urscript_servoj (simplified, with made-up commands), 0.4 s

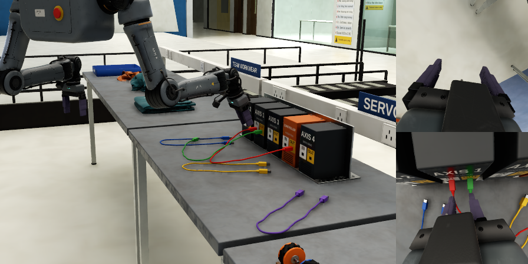R joints 6 13 6 90 -5 -74 31, 539 -407 116, 36 -22 -91, -51 -86 0, 34. L joints -30 -1 6 129 16 -99 -22, 252 301 122, 0 0 -100, 0 -100 0, 94. Torso joints 624. Base. Camera -1152 -1352 587, 79 56 -26, 57 -82 0
right: servoj([0.0980, 0.2211, 0.1098, 1.5753, -0.0915, -1.2976, 0.5343])
right: rq_move(163)
left: servoj([-0.5274, -0.0100, 0.1032, 2.2446, 0.2859, -1.7252, -0.3770])
left: rq_move(0)
set_torso([0.624])
set_base([0.000, 0.000, 0.0000])

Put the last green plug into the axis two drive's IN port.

right: servoj([0.0237, 0.1951, -0.0419, 1.6666, -0.1001, -1.2819, 0.5083])
